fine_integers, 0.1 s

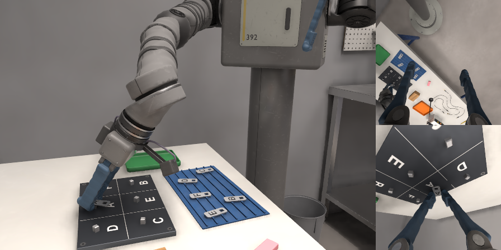R 717 -173 832, 14 -53 -84, 97 26 0, 16. L 400 222 1108, 0 0 -100, 11 99 0, 124. Camera 1123 240 1128, -86 -44 -27, -45 89 0
71731,-17322,83157,16080,21003,-4810,1636,40022,22172,110800,-1784,-31364,18,12400

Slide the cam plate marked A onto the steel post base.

72100,-18861,83376,16085,21004,-4800,709,40010,22157,110805,-1788,-31364,16,12400
